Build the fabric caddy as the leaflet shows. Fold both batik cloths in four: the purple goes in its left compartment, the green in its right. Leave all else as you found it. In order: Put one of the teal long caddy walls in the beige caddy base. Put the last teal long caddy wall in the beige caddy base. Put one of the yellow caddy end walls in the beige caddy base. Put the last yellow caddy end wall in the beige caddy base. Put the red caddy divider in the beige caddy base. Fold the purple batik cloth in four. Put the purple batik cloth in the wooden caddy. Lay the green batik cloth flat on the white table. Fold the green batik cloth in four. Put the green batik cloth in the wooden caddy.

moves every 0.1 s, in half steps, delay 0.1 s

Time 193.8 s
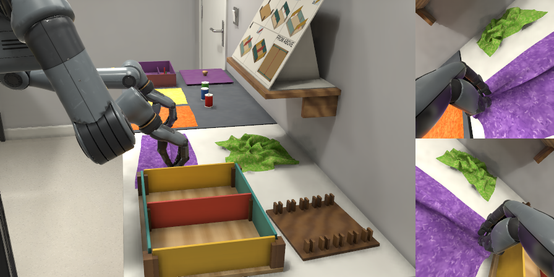C523 R478634528500600500598500519000t517539622i524553624m506552624r487549621e454572434 L463633605500600500402500481000t517460622i524446624m506446623r487450621e354578577

hold
R499498498 L499498498
R493484498e506494495 L493484498
R486464496e507494492 L483464498
R478442495e504496489 L475444497
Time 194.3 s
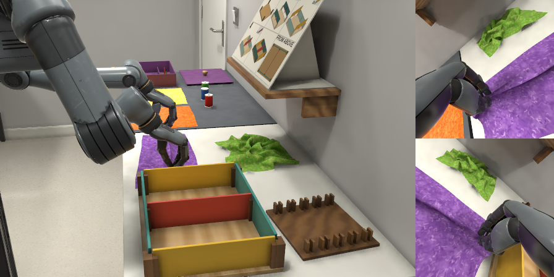C523 R477633528500600500598500519000t517539622i524553624m506552624r487549621e454571433 L462632605500600500402500481000t517460622i524445624m506446623r487450621e354578577

R471432493e500498490 L471432495
R477432493e501496494 L473434496
R487444497e504496499 L486444498
R514476504500500503500 L514474504500500503500
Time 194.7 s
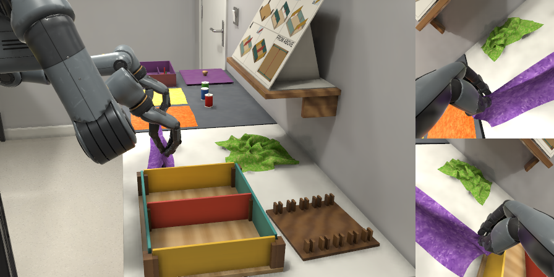C523 R472619527500600500598500519000t517539622i524553624m506552624r487549621e455570431 L457619604500600500402500481000t517460622i524445624m506446623r487450621e348576578

R540512509498500507500 L542510507499500506500
R554536510496500511500 L554534510496500511500
R554546510497500515500 L554544510497500515500
R549546510498498517500 L550546508498500517500
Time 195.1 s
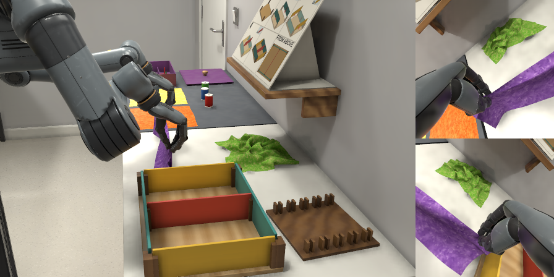C523 R478619528496600499598505519000t517539622i524553624m506552624r487549621e457570433 L463619605496600499402496481000t517460622i524445624m506446623r487450621e356577582

R546546509498498517500 L547546508498500517500
R547548508497500515500e520494522 L547546508495500517500
R549548510497500515500 L550546508495500517500
R546544509497500515500 L546542506498502514500
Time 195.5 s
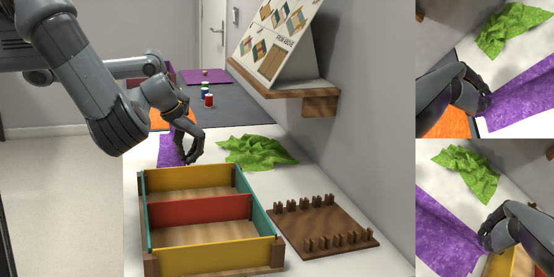C523 R488629530483598496597517519000t517539622i524553624m506552624r487549621e460569437 L473629607483598496403483481000t517460622i524445624m506446623r487450621e372578586

R540538509499500511500 L539536507500502510500
R531530506499500506500 L531528506499500506500
R524524504 L524522504
R514514502 L514514502
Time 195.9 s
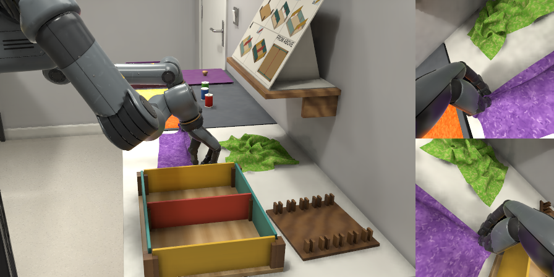C523 R497638532474597495595526519000t517539622i524553624m506552624r487549621e463568442 L482637609474597495405474482000t517460622i524445624m506446623r487450621e385576587

R506504501 L506506501
hold
R500500500
Lt501494498
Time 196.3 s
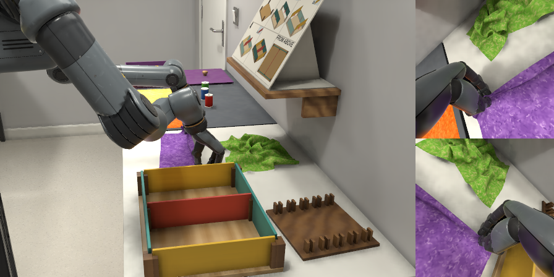C523 R499640532474597495595526519000t517539622i524553624m506552624r487549621e463568443 L484639609474597495405474481000t517460622i524445624m506446623r487450621e388576587

Rt501500500i500501500m500504501r500505501 Lt500499500i500500499m500496501r500495501
R500498500t500487502i501514502m500516502r499514501 L500498500t500513501i501487501m500487501r499487501
Rt500476502i502524501m500526501r498525501 Lt500524502i502479501m500482501r498477500
R500498500t499476501i502520500m500521500r498526500 Lt500525501i502482500m500479500r498476499
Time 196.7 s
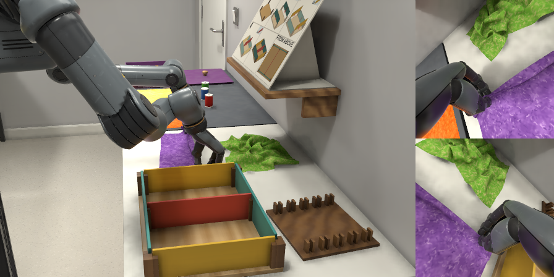C523 R499639532475597495595526519002t517537622i524556625m506557625r487554622e463568443 L484639609475597495405474481003t517462622i524443624m506442624r487445622e388576587

Ri501515499m500513499r498517499 Li501485499m500486500
Rm500506500r499509499 Li501492500m500491500r499491499
Rm500503500
hold
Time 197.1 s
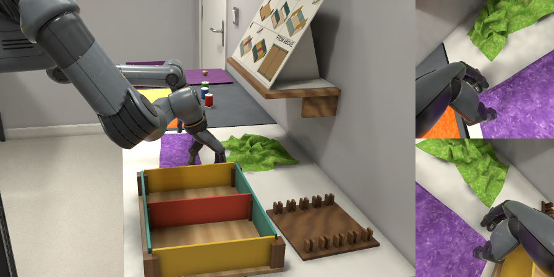C523 R499639532475597495595526519047t516514623i526579625m506578624r485578621e463568443 L484639609475597495405474481048t517486623i526421624m506422624r485422621e388576587

R500498500t501500500 L500498500
R500480500t501495500i500505500m500505500r500505500 L500490500
R500456500t500493500i501507500m500508500r499507500 L500480500
R492446509502488499500 L500472500
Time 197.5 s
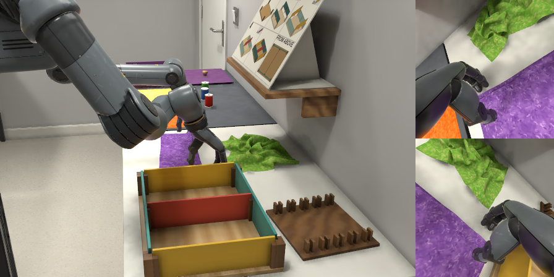C523 R499636532475597495595526519054t517512623i527582625m506582625r484582621e464568443 L484638609475597495405474481050t517487623i527420625m506420624r484420621e388576587

R485446523502472496500t500496500e522482492 L500466500
R476464537505456493500m500501500e524480501 L498464501
R470484549507442492500r500501500 L495464504502502499500
R465496556507434489500 L490466510501504494500
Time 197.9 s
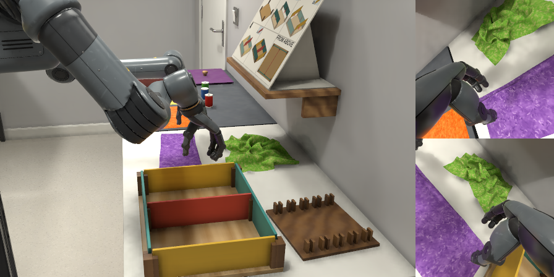C523 R495627538480598492588522542064t517506623i527586625m506587625r484587621e467565442 L484630610475597495405475481050t517487623i527420625m506420624r484420621e387576588

R465500556507434489500 L483470517499506493500
R463502556509432492500 L472472525500510487500
R463504556511432494500 L464474534500514484500
R464508554513432494500e527478524 L457478539501514482500
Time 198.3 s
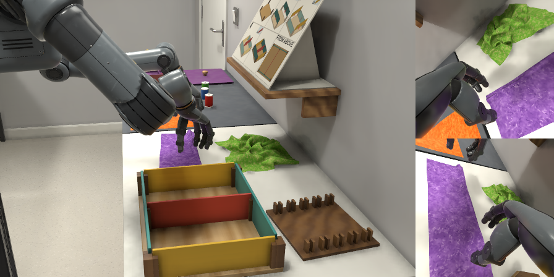C523 R488627550492599490558513580064t517506623i527587625m506587625r484587621e471562445 L479624614482598497402482487050t517487623i527420625m506420624r484420621e381575590

R466512553513434497500 L459480538501514482500
R467514552513434497500 L464482534502514483500
R467514552514434499500 L470482529502512486500
R472512545512442498500 L476488524500510490500
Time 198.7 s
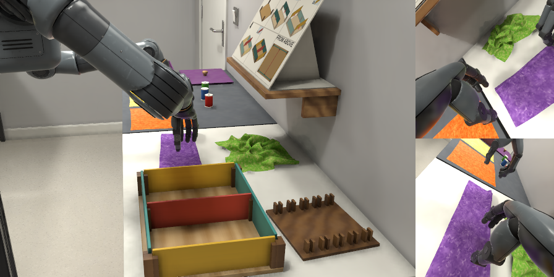C523 R481630562499600496513504599064t517506623i527587625m506587625r484587621e477557452 L472619622495600500400495498050t517487623i527420625m506420624r484420621e368574593

R480510536510456500500 L482492519499506493500
R488506520506474501500 L490494510501504494500
R495502507
L499500498500500500500
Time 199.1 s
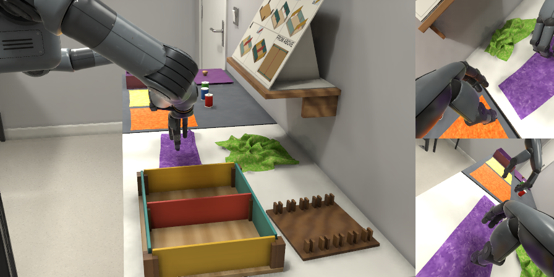C523 R478631569500600502485498599064t517506623i527587625m506587625r484587621e482551461 L469618625500600500400500503050t517487623i527420625m506420624r484420621e363572595

L500500497
hold
R503518503500504500500
R502540506500508500500
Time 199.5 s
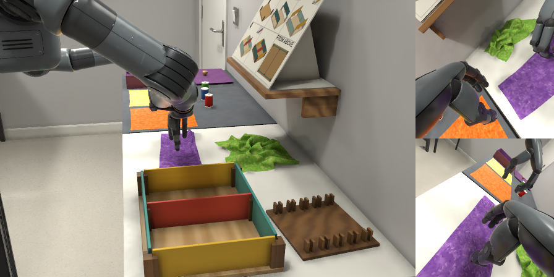C523 R478632569500600502485498599064t517506623i527587625m506587625r484587621e482550461 L469618625500600500400500502050t517487623i527420625m506420624r484420621e363572594

R501544504500508500500
R500538503500506500500
R501532502
R500528500
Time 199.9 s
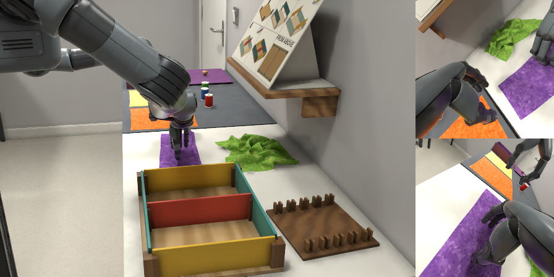C523 R478641570500600501490499600064t517506623i527587625m506587625r484587621e478556464 L469618625500600500400500502050t517487623i527420625m506420624r484420621e363572594

R500516500
R499514496500502500500
Rt500502500
hold
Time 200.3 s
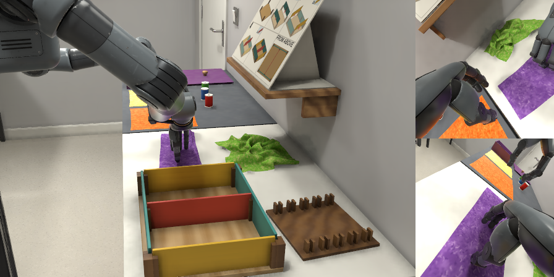C523 R478642570500600502491498600066t516504623i527587625m506587624r484587621e476557465 L468618625500600500400500502050t517487623i527420625m506420624r484420621e363572594

Rt501504500i500498500m500499500r500499500
R500512497t501510500i499493500m500493500r501493500
R500510497t501514500i499488500m500488500r501488500
Rt500515501i499488500m500488501r501488500
Rt500513501i499488500m500488501r501488500
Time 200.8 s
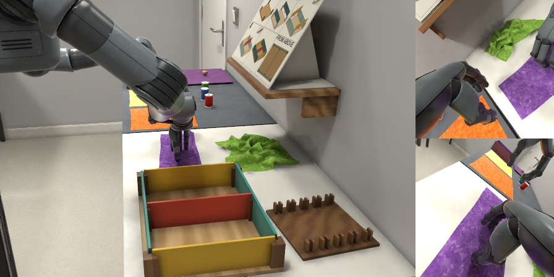C523 R478642570500600502491498600056t516509623i527581625m506581624r484581621e476557465 L468618625500600500400500502050t517487623i527420625m506420624r484420621e363572594

Rt501511500i499488500m500488500r501488500
Rt501510500i499489500m500489500r501492500
Rt501511500i499495500m500494500r501494500
Rt501511500i500497500m500497500r500496500
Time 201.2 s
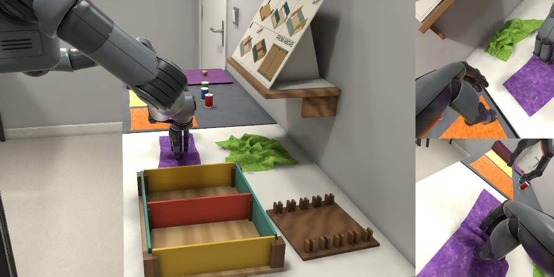C523 R478642570500600502491498600031t516519624i525566625m506566625r486567621e477557465 L468618625500600500400500502050t517487623i527420625m506420624r484420621e363572594

Rt501509499i500494499m500497499r501494500
Rt502520494i499486496m500492497r501491500
Rt503526491i499482494m500489496r501492500
Rt502518494i499488496m500492498r501494499
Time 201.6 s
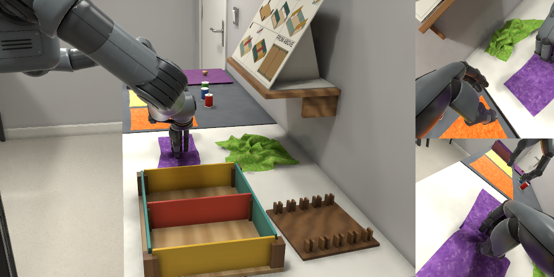C523 R478642570500600501491499600014t517529623i525559624m506561624r486560622e477557465 L468618625500600500400500502050t517487623i527420625m506420624r484420621e363572594

Rt501506499i500495499m500496500r500496499
Rt501503500i500496500r500497500
Rt501500500i500498500m500498500r500497500
Rt500499501m500498501r500496500
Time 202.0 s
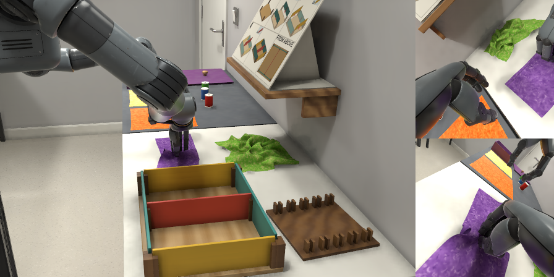C523 R478642570500600502491498600000t517537621i524553623m506555623r487553621e476557464 L468618625500600500400500502050t517487623i527420625m506420624r484420621e363572594

Rt500498501i500499500
Rt500497502i500500501m500500501
Rm500500501r500498500
Rt500497501
Ri500499500m500499500r500498500
Rt500502500i500497500m500498500
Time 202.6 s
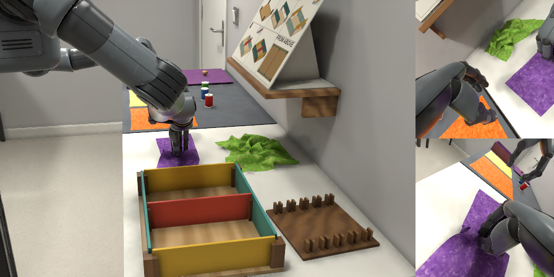C523 R478642570500600503491498600001t517535622i524552624m506553624r487549621e476557464 L468618625500600500400500502050t517487623i527420625m506420624r484420621e363572594

Rt501506498i500495498m500497499
R501508494t501507498
Rt501507498i500495498m500497499
R502506496
R502504496
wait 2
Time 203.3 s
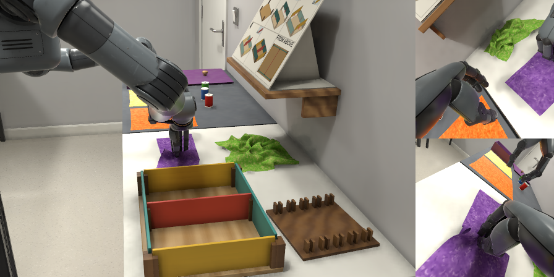C523 R478642570500600502491498600000t517535622i524551624m506552624r487548621e476557464 L469618625500600500400500502050t517487623i527420625m506420624r484420621e363572594

R502486496
R502466496
R502448499t501507498e521474488
R499444498
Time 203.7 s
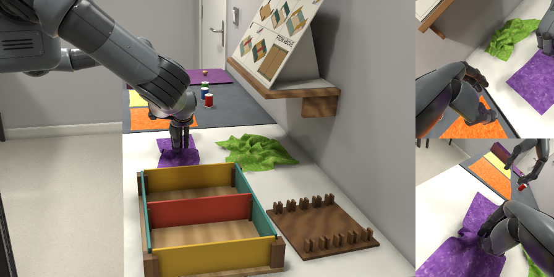C523 R478637570500600502491498600000t517535622i524551624m506551624r487548621e478556463 L469618625500600500400500502050t517487623i527420625m506420624r484420621e363572595

R499450498
R500462500
R501478502
hold
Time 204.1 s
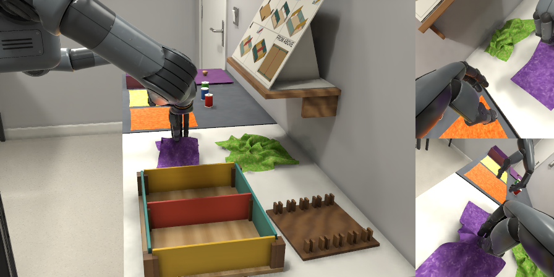C523 R478627570500600502491498600000t517535622i524551624m506551624r487548621e481551460 L469618625500600500400500502050t517487623i527420625m506420624r484420621e363572594

hold
hold
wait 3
R500476500
R500448500
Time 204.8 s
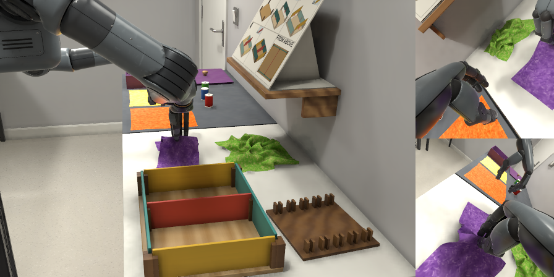C523 R478627570500600502491498600000t517535622i524551624m506551624r487548621e482551460 L469618625500600500400500502050t517487623i527420625m506420624r484420621e363572594

R502422499
R502408499
R502398499
R502400496
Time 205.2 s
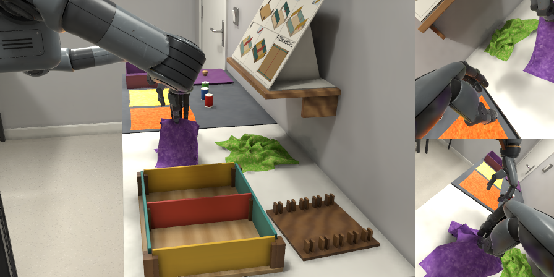C523 R478609570500600502491498600000t517535622i524551624m506551624r487548621e485545457 L469618625500600500400500502050t517487623i527420625m506420624r484420621e363572594

R509406482498508501500e523450474
R518416462498518501500
R528432439497528500500
R535450423497534500500
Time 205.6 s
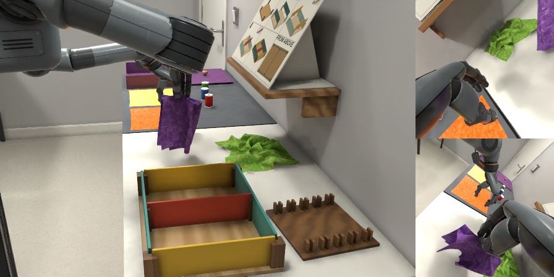C523 R481590564500600502500498600000t517535622i524551624m506551624r487548621e490535451 L469618625500600500400500502050t517487623i527420625m506420624r484420621e363572594

R540458416498538501500
R542460415498540501500
R543464419497544500500
R545470422497548500500
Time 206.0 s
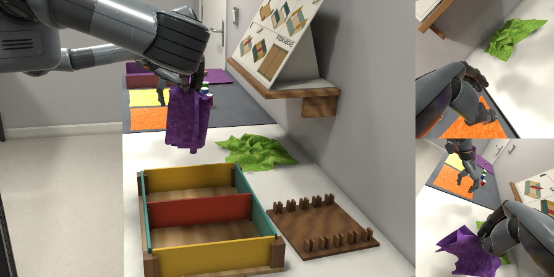C523 R489580546500600501529499596000t517535622i524551624m506551624r487548621e488530433 L469618625500600500400500502050t517487623i527420625m506420624r484420621e363572595

R546478432497552500500
R546488442498556501500e484488461
R545496451498556501500
R548498454499558498500
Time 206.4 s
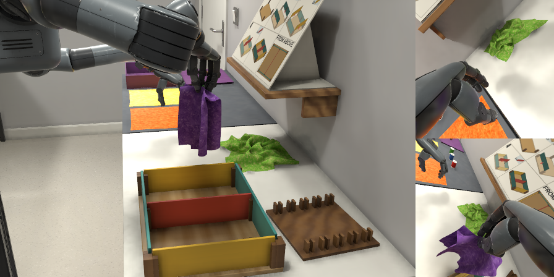C523 R499576532500600501563500577000t517535622i524551624m506551624r487548621e483527422 L469618625500600500400500502050t517487623i527420625m506420624r484420621e363572595

R543500448499556498500
R540502435499556498500
R533500420499548498500
R530502407498540501500e469466445
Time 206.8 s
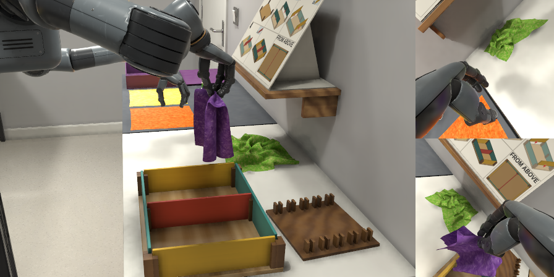C523 R508576519500600501589500546000t517535622i524551624m506551624r487548621e480527417 L469618625500600500400500502050t517487623i527420625m506420624r484420621e363572594

R523502402498534501500e462454440
R517500407497530500500e459450443
R512500426499522498500e465460459
R510500448500514500500
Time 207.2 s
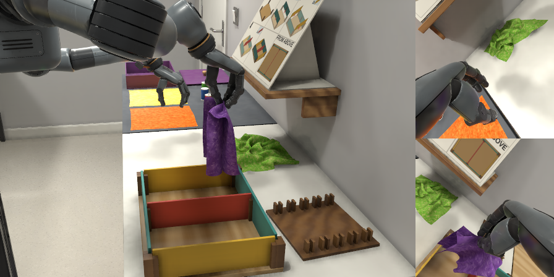C523 R512576499500600500597500523000t517535622i524551624m506551624r487548621e472519405 L469618625500600500400500502050t517487623i527420625m506420624r484420621e363572594

R506500475498508501500
R504500492
hold
R500500500
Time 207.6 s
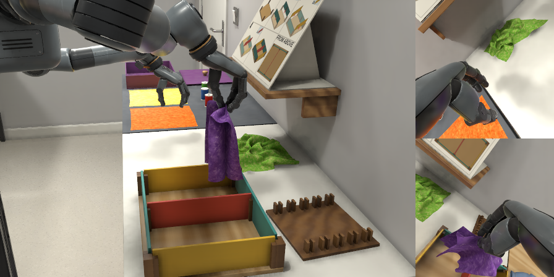C523 R513576494500600500598500518000t517535622i524551624m506551624r487548621e469514401 L469618625500600500400500502050t517487623i527420625m506420624r484420621e363572594

hold
hold
hold
hold
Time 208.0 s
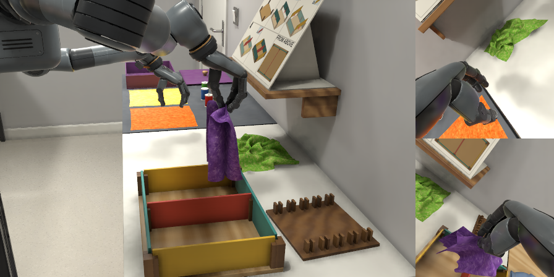C523 R513576494500600500598500518000t517535622i524551624m506551624r487548621e469514401 L469618625500600500400500502050t517487623i527420625m506420624r484420621e363572594

hold
hold
hold
hold
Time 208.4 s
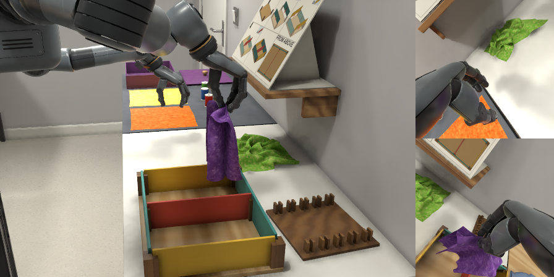C523 R513576494500600500598500518000t517535622i524551624m506551624r487548621e469514401 L469618625500600500400500502050t517487623i527420625m506420624r484420621e363572594

hold
hold
hold
hold
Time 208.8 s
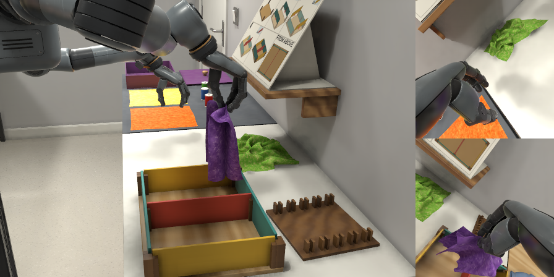C523 R513576494500600500598500518000t517535622i524551624m506551624r487548621e469514401 L469618625500600500400500502050t517487623i527420625m506420624r484420621e363572594

hold
hold
hold
hold
hold
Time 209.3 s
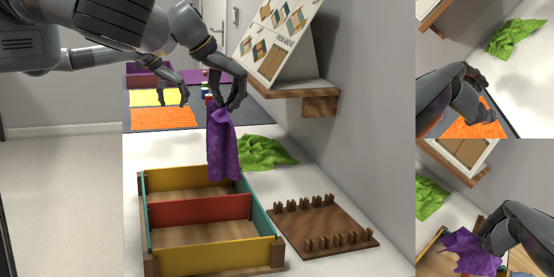C523 R513576494500600500598500518000t517535622i524551624m506551624r487548621e469514401 L469618625500600500400500502050t517487623i527420625m506420624r484420621e363572594

hold
R499500498500480500500
R497500500500460500500
R496500498498444501500
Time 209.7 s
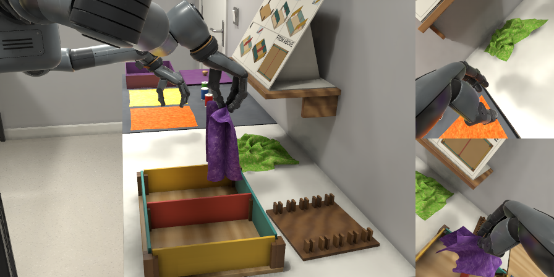C523 R513576494500600499596500527000t517535622i524551624m506551624r487548621e468513400 L469618625500600500400500502050t517487623i527420625m506420624r484420621e363572594

R496500498498436501500
R496500498500432503500
R496502498500434503500
R497500500500432503500
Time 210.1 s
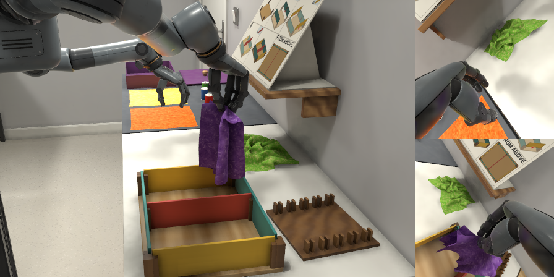C523 R512576494499600498574502568000t517535622i524551624m506551624r487548621e463504397 L469618625500600500400500502050t517487623i527420625m506420624r484420621e363572594

R499500498498432504500
R497500497498432501500
R496502498498434501500
R496500498498432504500
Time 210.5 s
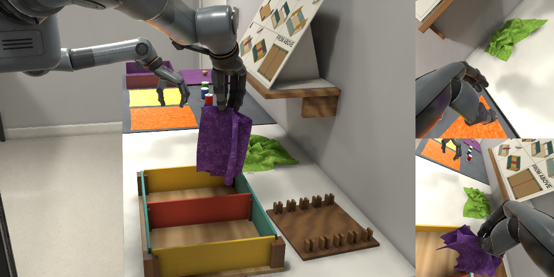C523 R512577493500600496533504594000t517535622i524551624m506551624r487548621e463500397 L469618625500600500400500502050t517487623i527420625m506420624r484420621e363572594

R494500499498430504500
R494498499498432501500
R496500498498432501500
R496500498497432500500
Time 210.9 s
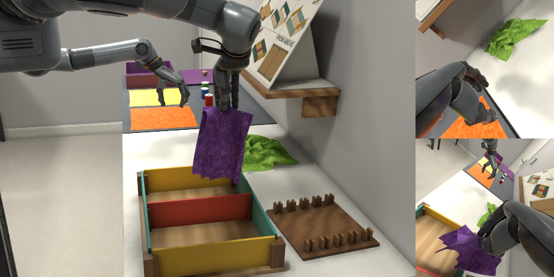C523 R511576493502600495483505598000t517535622i524551624m506551624r487548621e468503401 L469618625500600500400500502050t517487623i527420625m506420624r484420621e363572594

R496500498497432500500e534526532
R496500498497432497500
R496500498497432497500
R496500498496432498500
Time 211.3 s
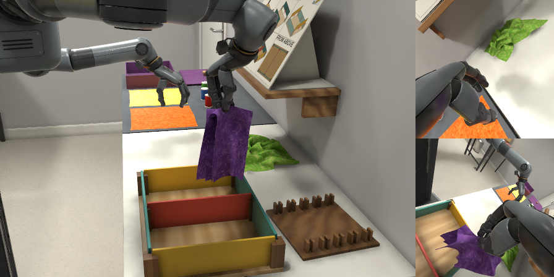C523 R510577493506600496438507578000t517535622i524551624m506551624r487548621e475509407 L469618625500600500400500502050t517487623i527420625m506420624r484420621e363573594

R496500498497432500500
R497502497499434498500
R497500497497434497500e524508532
R496500498497434497500
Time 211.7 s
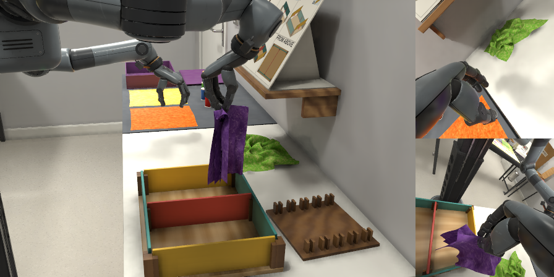C523 R510577492509600498408509539000t517536622i524551624m506551624r487548621e481514414 L469618625500600500400500502050t517487623i527420625m506420624r484420621e363572594

R496502498497434497500
R499518498497440497500
R504534499499450498500
R517548502497468500500
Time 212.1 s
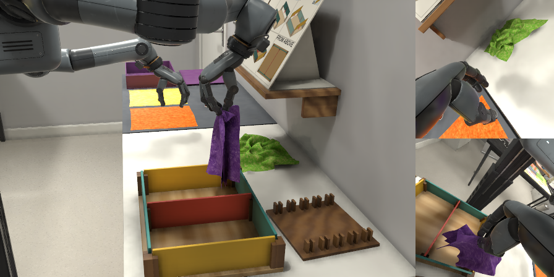C523 R509579492512599502401512493000t517536622i524551624m506551624r487548621e485517421 L469618625500600500400500502050t517487623i527420625m506420624r484420621e363573595

R531554506498486501500
R540552509
R540548509500498503500
R513544503498500504500
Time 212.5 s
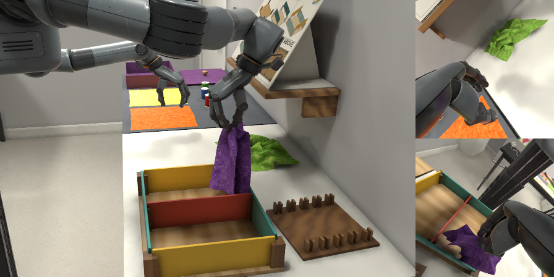C523 R516590493510599502402510482000t517536622i524551624m506551624r487548621e488523428 L469618625500600500400500502050t517487623i527420625m506420624r484420621e363573595

R479544496498500504500e497512503
R457542491499500506500
R447542489499500506500
R447546489499500506500
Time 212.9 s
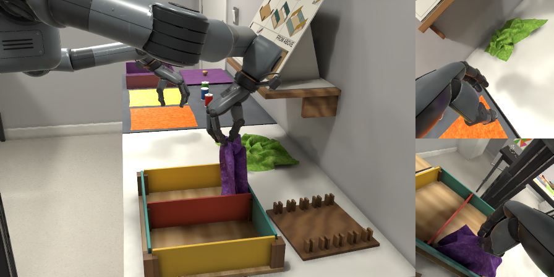C523 R511600493506600501402506482000t517536622i524551624m506551624r487548621e487527430 L469618625500600500400500502050t517487623i527420625m506420624r484420621e363572595

R451550490501500507500
R453554492499500508500
R453556492499500508500
R453554492498500507500
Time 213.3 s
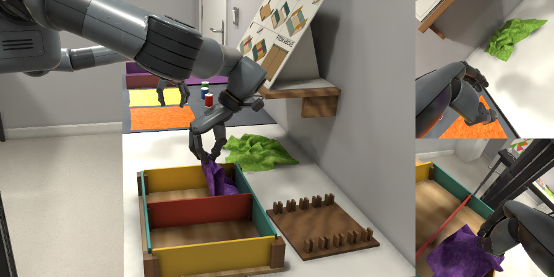C523 R501611491500600500402501482000t517536622i524551624m506551624r487548621e485532427 L469618625500600500400500502050t517487623i527420625m506420624r484420621e363573594

R451554490498500507500
R457548491499500508500
R458542493501500507500
R460540491499500506500
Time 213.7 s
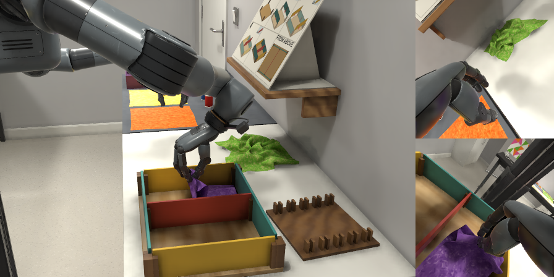C523 R491623489495600499402495482000t517536622i524551624m506551624r487548621e482538427 L469618625500600500400500502050t517487623i527420625m506420624r484420621e363573595

R458540493498500507500e493516503
R459540494499500508500
R459540494499500508500
R462538492499502506500
